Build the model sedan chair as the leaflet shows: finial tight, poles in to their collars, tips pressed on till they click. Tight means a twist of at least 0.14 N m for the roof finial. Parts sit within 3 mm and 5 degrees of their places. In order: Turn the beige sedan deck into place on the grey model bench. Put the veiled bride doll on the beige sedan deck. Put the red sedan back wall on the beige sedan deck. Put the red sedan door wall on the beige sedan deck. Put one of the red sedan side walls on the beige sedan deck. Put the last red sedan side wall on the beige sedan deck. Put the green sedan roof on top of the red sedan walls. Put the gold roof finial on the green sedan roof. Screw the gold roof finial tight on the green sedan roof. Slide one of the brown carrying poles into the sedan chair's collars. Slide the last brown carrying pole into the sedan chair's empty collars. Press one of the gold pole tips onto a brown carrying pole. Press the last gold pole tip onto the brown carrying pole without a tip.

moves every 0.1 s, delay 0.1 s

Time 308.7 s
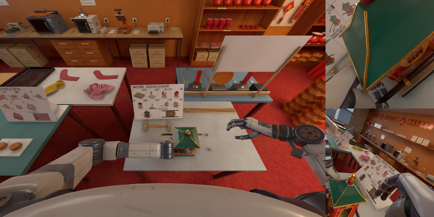C551 R591624310453588510435458563044t514518624i524576625m506576625r490540566l478539559e628598212 L514683305499598479492479403011t515467625i524441625m506442626r490457556l478458551e429618284 E500551

L481482504500495498500t500502500i500497500m500495500r500500503l500501503e480492502
L470483503501490497500t500498500i500501500m500499500r500501503l501503504e471492496
L459490500501482495500r500502506l501501505e461495485
L452497497501476493500t500498500r500502508l501501507e456499474
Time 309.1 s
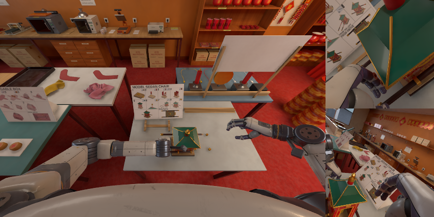C551 R591624310453588510435458563044t514518624i524576625m506576625r490540566l478539559e628598212 L508677306503598480497480402017t515470625i524438625m506437626r490458559l478460553e422615284 E500551

L448501496502472491500t501494498i500503499m500503499r500501505l500500504e454499467
L447503495502470491500t500494500i500505500m500505500r500500503l500500503e456496464
L448504495502470491500t500496499i500502499m500502499e459493464
L449505495502470491500t500495499i499502500m500502499r500500498l500500498e463491465
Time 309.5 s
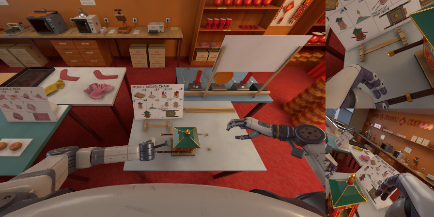C551 R592623310453588510435458563044t514518624i524576625m506576625r490540566l478539559e628598212 L489676305520597486529481406009t515464624i524441625m506440625r490460565l479461559e405614272 E500551

L456508495502474492500t500496500i500505500m500505500r500500501l501500500
L466511496502480494500t500498501i500503501m500504501r500500501l500500501
L482515498501488497500t500499501i500504500m500504501
L493517499501493499500t500497500i500505500m500505500
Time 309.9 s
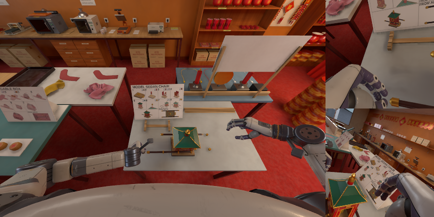C551 R592623310453588510435458563044t514518624i524576625m506576625r490540566l478539559e628598212 L471679304534594499559478422000t515460624i524445626m506445626r490460566l479461559e393611258 E500551

L501514500t500496499i500503499m500503499r500500499l500500499
L502510500500499500500t500492497i499505498m500504498r500500497l501500497
L501505500t501490497i499505498m500505498
Lt500495498i499503499m500503499r500500497l501499497
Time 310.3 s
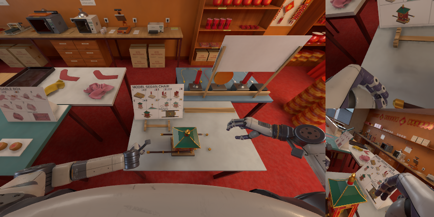C551 R591624310453588510435458563044t514518624i524576625m506576625r490540566l478539559e628598212 L471684303534594501562478425000t515458624i524448625m506448625r490460565l479461559e394613257 E500551

Lt500497499m500502499r500500497l500500498
Lt500497499l500500498
Lr499499498l500499498
L503500500l500499499
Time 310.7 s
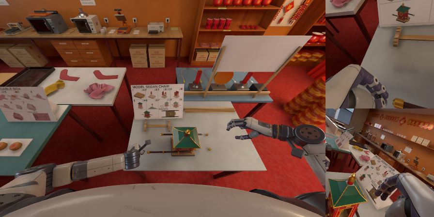C551 R591624310453588510435458563044t514518624i524576625m506576625r490540566l478539559e628598212 L471685303534594501562478425000t515458624i523449625m507449625r491460562l479460556e394613257 E500551

L508499499
L514499499
L519499499e513508507
L524499500
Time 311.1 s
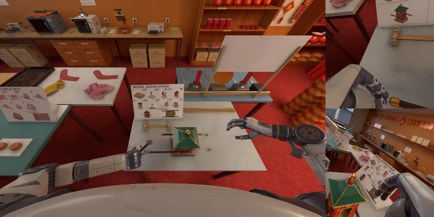C551 R592624310453588510435458563044t514518624i524576625m506576625r490540566l478539559e628598212 L474684303534594501562478425000t515458624i523449625m507449625r490459560l478459555e396615258 E500551

L530499501500501500500t501494498m499502499
L534499501t500496499
L535499501
L532499500e527512509
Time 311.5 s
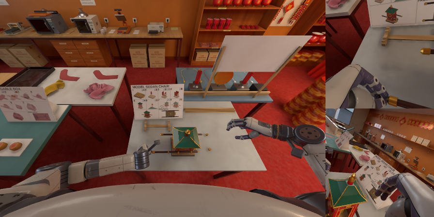C551 R591624310453588510435458563044t514518624i524576625m506576625r490540566l478539559e628598212 L484684303534594500561478424000t515457624i523449625m506449625r490459560l478459555e405620261 E500551

L526499500
L519499501
L512500500
L507500500
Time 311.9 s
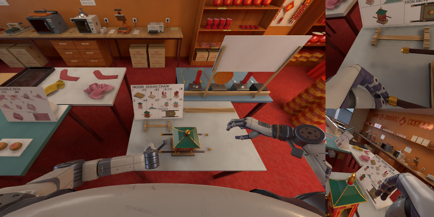C551 R591624310453588510435458563044t514518624i524576625m506576625r490540566l478539559e628598212 L495684304534594500561478424000t515457624i523449625m506449625r490459560l478459555e414623264 E500551

hold
L502500500
hold
hold
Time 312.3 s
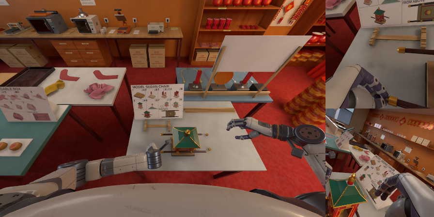C551 R591624310453588510435458563044t514518624i524576625m506576625r490540566l478539559e628598212 L497684304534594500561478424000t515457624i523449625m506449625r490459560l478459555e416624264 E500551

hold
Rt501499500i500501500m500499500
Rt500493502i498509502m499491497
Rt500482501i495518501m499475480
Rt500476500i493524499m499469459
Rt500478497i494520497m500478459
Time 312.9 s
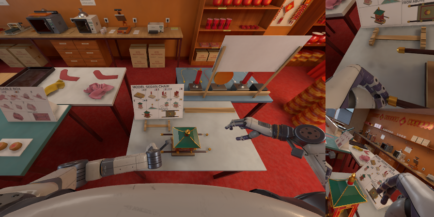C551 R591624310453588510435458563053t515506626i521590627m506558614r490540566l478539559e628598212 L497684304534594500561478424000t515457624i523449625m506449625r490459560l478459555e416624264 E500551

Ri498512497m500493473
Rt500494498i498504498m501499488
Rm501499494
Rm501499496
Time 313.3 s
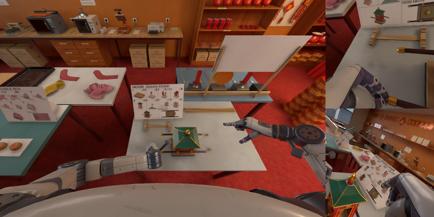C551 R591624310453588510435458563070t515489623i516603625m506544577r490540566l478539559e628598212 L497684304534594500561478424000t515457624i523449625m506449625r490459560l478459555e416624264 E500551

hold
hold
hold
R499520511503492493500t500514501i499493500 L494499500
R499539521507484485500t500517501i499489500 L488496500t501497499i500502500m500501500
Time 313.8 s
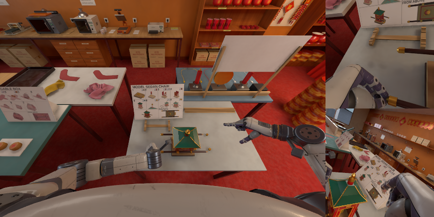C551 R591624310453588510435458563069t515488623i515601625m506543574r490540566l478539559e628598212 L497684304534594500561478424000t515457624i523449625m506449625r490459560l478459555e416624264 E500551

R499552529510479481500t500516501i500489500 L482490500t501500500i500499500m501498500r500500501l500501501
R499552529511479481500t500514500i500490499 L480485501t500504500i500496500m501496500r500501503l500500502
R498552528513479482500t500514500i500488500 L483485501t500513500i501488500m500487500r500501505l500500502e482490501
R498551526514479484500t500513500i500487500 L489489500t500513500i501488500m500488500l500500502e488492502
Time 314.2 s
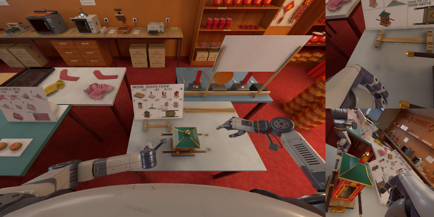C552 R592646322475596513410472533038t515511624i515585625m506543574r490540566l478539559e629601230 L489679303534594500561478424002t515461624i524445625m506444625r490460563l478460556e408621262 E500551

R498553526515479485500t500511500i500487500 L495495499i500490500l500500502e494495502
R499553526516479486500t500505500i500492500 Le497498500
R500554526518479487500t501504500i501494500m500500499
R500553526519480489500t500501500i500496500m500501500 L500500501
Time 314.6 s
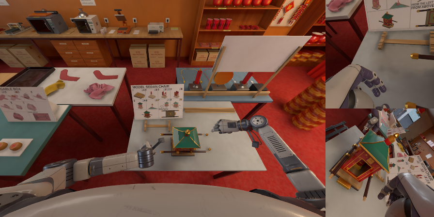C551 R591664332485596526402484505023t515520624i515573625m506543574r490540566l478539559e624608241 L488678304534594500561478424021t515471624i524435625m506435625r490460566l478460558e407620263 E500551

R500550523518482491500t500502500 Ll501501501
R500547520516484492500t500504499i500495499
R501540515512487494500t501514497i502486497m500500497r500500498l501501498
R500531510509491496500t500503500i500497500m500499500r500499500l501500500
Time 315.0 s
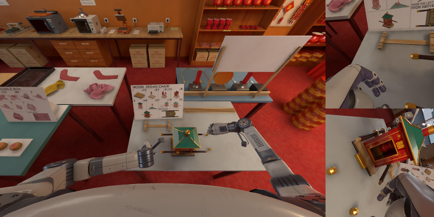C551 R591683341488589544402496480017t515524624i515568625m507544574r490540566l478539559e615615251 L488678304534594500561478424021t515471624i524435625m506435625r490460566l479461559e407620263 E500551

R500521505505495498500t501508499i501492499m500499498r500500498l501500499
R500512502t500493502i499508502m500500502r500500501l500500501
R501505500t500495501l500500501
Ri499508501
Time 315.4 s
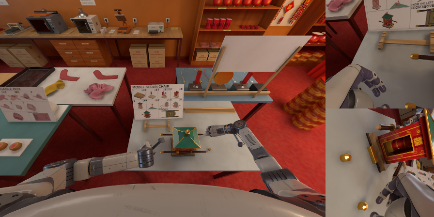C551 R591691343487587548404500473011t516528624i516564625m507543573r490540565l479539559e610617256 L488678304534594500561478424021t515471624i524435625m506435625r490460566l479461559e407620263 E500551

R500500500r500500501
hold
hold
R500508500
R500516500
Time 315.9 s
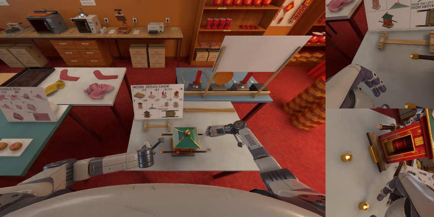C551 R591691343487587548404500473018t515524624i515570625m507544574r490540566l479539560e610618256 L488678304534594500561478424021t515471624i524435625m506435625r490460566l479461559e407620263 E500551

R499520500
R500517501 L500500500
R500512500
R500506500
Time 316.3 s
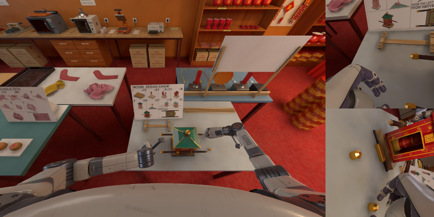C551 R591698343487587548404500473018t515524624i515570625m507544574r490540566l479539560e606619259 L488678304534594500561478424021t515471624i524435625m506435625r490460566l479461559e407620263 E500551

hold
hold
Rt500505500i500496500
hold
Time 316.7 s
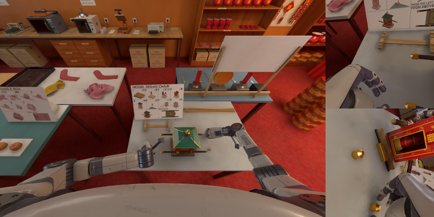C551 R591699343487587548404500473018t515524624i515570625m507544574r490540566l479539560e606619260 L488678304534594500561478424021t515471624i524435625m506435625r490460566l479461559e407620263 E500551

Rt500505500i500496500
Rt500504500i500495500
Rt500504500
Ri500495500
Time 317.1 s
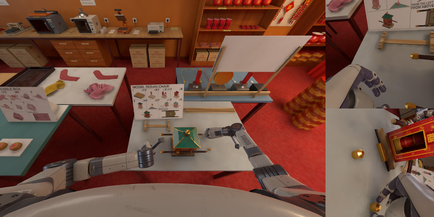C551 R591699343487587548404500473009t515530624i515564625m507544574r490540566l479539560e606619260 L488678304534594500561478424021t515471624i524435625m506435625r490460566l479461559e407620263 E500551

Rt499504500i500495500
Rt499504500i500495500
Rt500501500i500498500
R500501500t502510496i502489496m500500498r500500498l500500499
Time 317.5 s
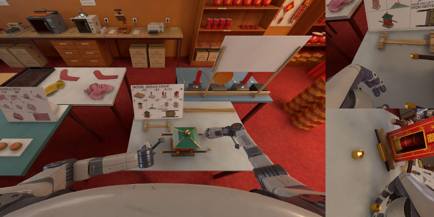C551 R591699343487587548404500473005t515533625i515561626m507544574r490540566l479539560e606619260 L488678304534594500561478424021t515471624i524435625m506435625r490460566l479461559e407620263 E500551

Rt503521492i504479491m500500497r500500497l500500497
Rt504528488i505474487l501500497
R500500500t503527489i504475488m500500497r500500497
Rm500500497r500500497l501501498
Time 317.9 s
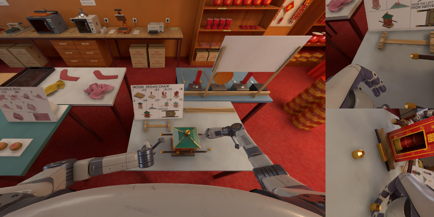C551 R591699343487587548404500473002t515534624i517558625m507544572r490540563l479539557e606619260 L488678304534594500561478424021t515471624i524435625m506435625r490460566l479461559e407620263 E500551

Rt504527489m500500497l500500498
Rt506527489m500500497r500500497l500500498
Ri502475488m500500497r500500497l500500498
hold
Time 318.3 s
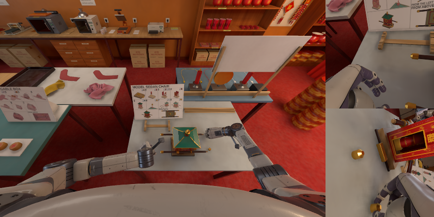C551 R591699343487587548404500473001t512535624i519558625m507544568r490540560l479539555e606619260 L488678304534594500561478424021t515471624i524435625m506435625r490460566l479461559e407620263 E500551

R500498500t509527488m500500497r500501497l500501498 L500500509500507501500t500513500i500488500m500487500
R500494500 L500500525501519503500t500515500i500485500m500485500
R500490501497503500500i505476489m500500497l500501498 L499500540503528505500m500487500
R499488502491510500500 L499500545503532505500e490476532
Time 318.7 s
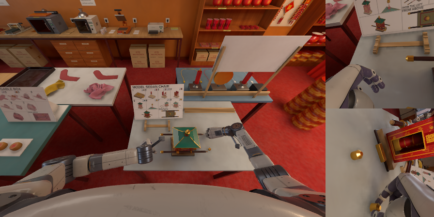C551 R591698343487587548404500474002t516534624i516558625m507544565r490541557l479540552e606619260 L488678309531595496550480415045t515483624i524423625m506423625r490460566l479461559e406618266 E500551

R498488503485517501500t504527489m500501498r499501499l500501499 L499499545504533505500e491474532
R498491502481521501500 L499499545504533505500t500501500e493474530
R499493502479524501500 L499499544505533505500e496475527
R499494503478525501500t502526489r500502499 L499499544506533504500e498474527
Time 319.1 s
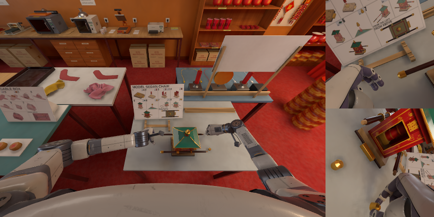C551 R591694343495595531400496496002t518534624i516559625m507545562r490541556l478542551e608618258 L487678326521597489510487401052t515486624i524420625m506420625r490460566l479461559e403609278 E500551

R500495504478526502500 L499500544506533503500
R500496503478525504500 L498500543506533502500
R501496503479525507500 L498500543506533501500
R501496502479525509500 L498500542506534501500
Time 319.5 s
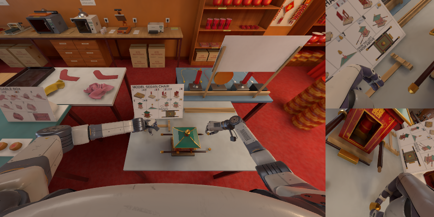C551 R591692343498600503405497531002t518534624i516559625m507545562r490543556l478542551e608617262 L486678343512599490466494406052t515487624i524420625m506420625r490460566l479461559e403599288 E500551

R502497502483522509500 L497500536506529500500e515465533
R501498502488516507500 L497500524505521500500e512471525
R501498501492511505500 L496501512504514499500e509478517
R500499500493509505500t501526488i505475488 L497502506502512499500e510481515
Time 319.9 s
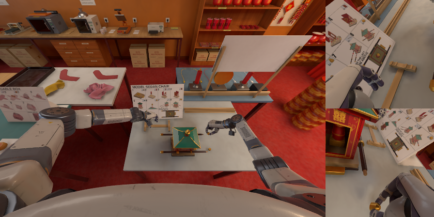C552 R591691343486598484417497555002t518534624i516559625m507545562r490543556l478542551e606616266 L485678355508599493436500423052t515487624i524420625m506420625r490460566l479461559e407586300 E500551

R501498500494509505500 L497502506502511499500e512480515
R501499501494509504500 L497502507502511500500e512484513
R502499501493510505500 L497503503503513500500e502500501
R502499501492512507500 L496504496503515500500
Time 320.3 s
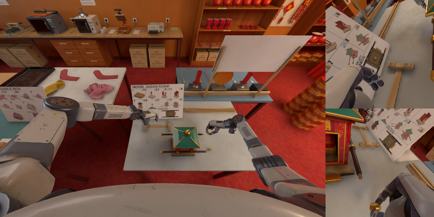C551 R591690343478595478424497565002t517534624i516559625m507545562r490543556l478542551e606615268 L484678358508600495425503434052t515487624i524420625m506420625r490460566l479461559e412579306 E500551

R502499500492513509500 L495505489503518499500e484534475
R501498499492515510500 L494504486504520498500e484538471
R502498499490519513500 L494506475505525497500e485536469
R503499499489523517500 L496508465505529496500e487527473
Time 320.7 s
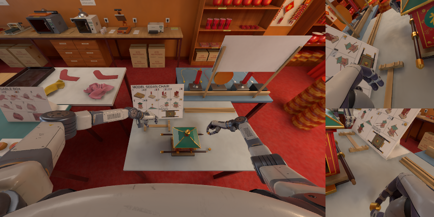C551 R591689343461588473438497578002t517534624i516559625m507545562r490543556l478542551e605615269 L482680354509600498412507454052t515487624i524420625m506420625r490460566l479461559e408589299 E500551

R504499499489525519500 L499508462505530496500
R503499498490525520500 L503507466505527496500
R503497498492525521500 L507507474503520497500
R503494497493524521500 L509506482502513498500
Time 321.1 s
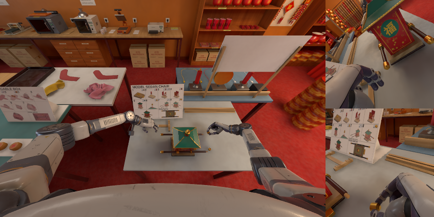C551 R591688343433571479468497595002t517534624i516559625m507545562r490543556l478542551e604617268 L482683340513599500401513490052t515487624i524420625m506420625r490460566l479461559e404598290 E500551

R501490493495521518500 L510505492501507499500
R498486489497517514500 L508503497
R492487486499512510500e501512456 L505502500
R488490485500507506500t501526489e500509464
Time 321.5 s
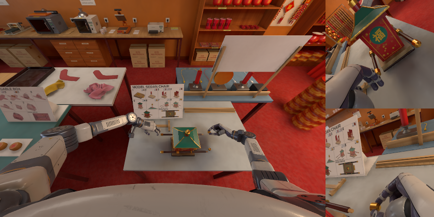C551 R591683340415553496494499600002t517534624i516559625m507545562r490543556l478542551e603622256 L486685337515599500401515499052t515487624i524420625m506420625r490460566l479461559e406601289 E500551

R485498488 L500500500
R484505492
R486507497
R490504499
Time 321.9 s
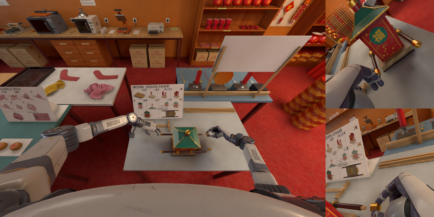C551 R585683337413550499499499600002t514535623i516559625m507545562r490543556l478542551e602625246 L486685337514599500401514499052t515487624i524420625m506420625r490460566l479461559e406601289 E500551

hold
hold
hold
R500500500t505526489
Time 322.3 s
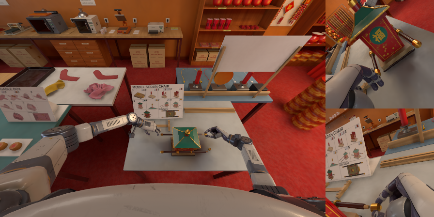C551 R583684336413550499498499600002t514535623i516559625m507545562r490543556l478542551e601626245 L486685337514599500401514499052t515487624i524420625m506420625r490460566l479461559e406601289 E500551

hold
R498500500499502500500 L502500500
R496501499499505500500 L506500500
R495500498500507499500 L508500500
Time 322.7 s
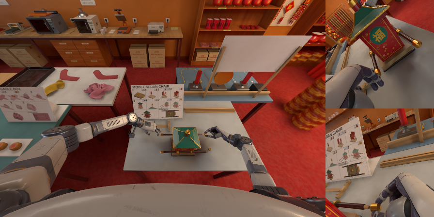C551 R583684336413550500500500600002t514535623i516559625m507545562r490543556l478542551e601626244 L486685337514599500401514499052t515487624i524420625m506420625r490460566l479461559e406601289 E500551

R495500498501507499500 L507500500
R495500499500505499500
R494500500
R495500501500501500500t506526489 L501500501
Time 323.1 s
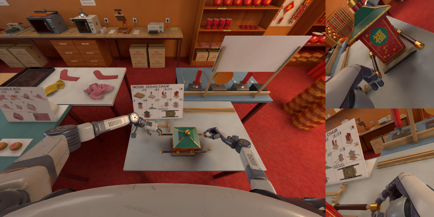C551 R581684336414551507508500600002t514535623i516559625m507545562r490543556l478542551e599627239 L488685337514599500401514499052t515487624i524420625m506420625r490460566l479461559e408601290 E500551

R496500500
R497500500
R498500500
hold
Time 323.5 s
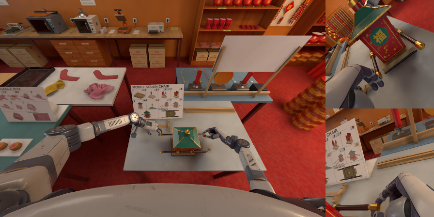C551 R580684336414551508508499600002t515535624i516559625m507545562r490543556l478542551e598628238 L488685337514599500401514499051t515487624i524422625m506420625r490460566l479461559e408601290 E500551

Li500497500
Li500496500
hold
R497500500 Li500495500
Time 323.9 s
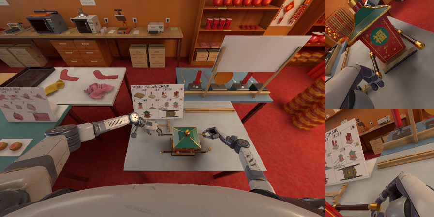C551 R580684336414551508508500600002t515535624i516559625m507545562r490543556l478542551e598628238 L489685337515599500401515499051t515487624i523422625m506420625r490460566l479461559e408601290 E500551

R496500500 L501500500
R495501500 L502500500
R495501500 L503500500i501495500
R494501500 Li501494500
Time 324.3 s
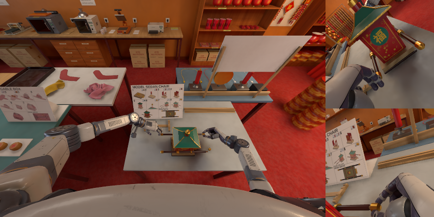C551 R579684336414551508509499600002t515535623i516559625m507545562r490543556l478542551e598628238 L489685337514599500401514499051t515487624i523422625m506420625r490460566l479461559e408601290 E500551

R493500500 L503500500
R492501500 L504500500i500492500
R492501500
R492501500 L505500500i500489501
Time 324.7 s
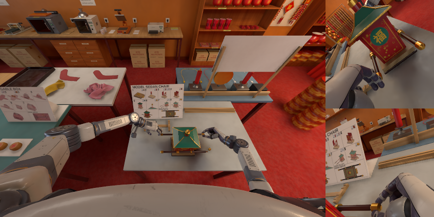C551 R578684336414551508509499600002t514535623i516559625m507545562r490543556l478542551e598628237 L489685337514599500401514499049t515487624i523424625m506420625r490460566l479461559e408601290 E500551

R492501500 Li501488501
Li501487500
Rt507526489 Li501486500
Li501485500
Li501484500
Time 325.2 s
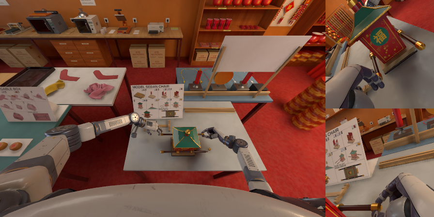C551 R577684336414551508509499600002t514535623i516559625m507545562r490543556l478542551e597628237 L489685338514599500401514499049t515487624i523424625m506420625r490460566l479461559e408601290 E500551

hold
L503500500i501483499
R497501500 L502500500
R498501500 L501500500i501483499
R499501500t508526489 L500500499i501484499
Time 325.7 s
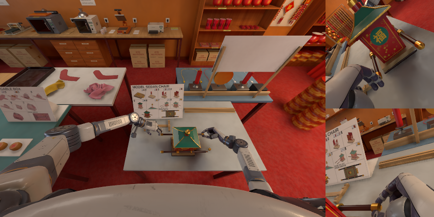C551 R578684336414551508509500600002t514535623i516559625m507545562r490543556l478542551e597628237 L488685338514599500401514499052t515487624i524420626m506420625r490460566l479461559e408601290 E500551

L498500499
R498500500 L497499499
L498499500i501490499
Li501493499
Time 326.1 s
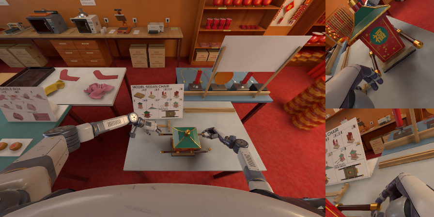C551 R578684336414551508508500600002t515535624i516559625m507545562r490543556l478542551e598628237 L487685337514599500401514499055t515487624i524413626m506420625r490460566l479461559e407601289 E500551

L501500500i501496499
Li501498499
Li500499500
Li500499500
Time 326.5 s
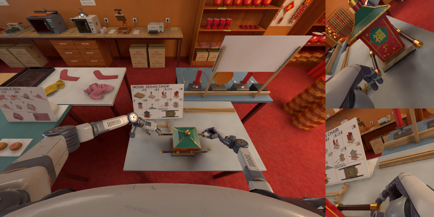C551 R578684336414551507508500600002t516535624i516559625m507545562r490543556l478542551e597628237 L487685337514599500401514499055t515487624i525414625m506420625r490460566l479461559e407601289 E500551

R499500500 Li500500501
R501500500 Li500501500
R502500500 Li500501500
R503500501 Li500501500
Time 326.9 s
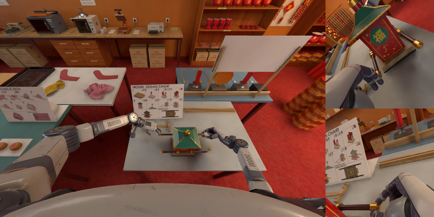C551 R578684336414551507508500600002t517534624i516559625m507545562r490543556l478542551e597628237 L487685337515599500401515499054t515487624i524416625m506420625r490460566l479461559e407601289 E500551

R503500501 Li500503500
R503500500
Li499503500
R500500500 L500500500
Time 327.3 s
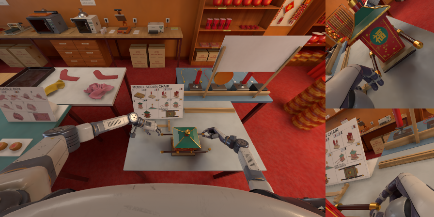C551 R579684336414551507508500600002t518534624i516559625m507545562r490543556l478542551e598628238 L487685337515599500401515499052t515487624i524419625m506420625r490460566l479461559e407601289 E500551

Rt503526489
hold
hold
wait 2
Rt502521492i504479491
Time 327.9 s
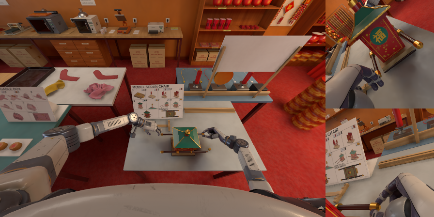C551 R578684336414551507508500600002t518534624i516559625m507545562r490543556l478542551e598628238 L487685337514599500401514499052t515487624i523420625m506420625r490460566l479461559e407601289 E500551

Rt500508498i501492498
Rt500499500i499501500
Rt500497500i498503500
Rt501495500i499504500
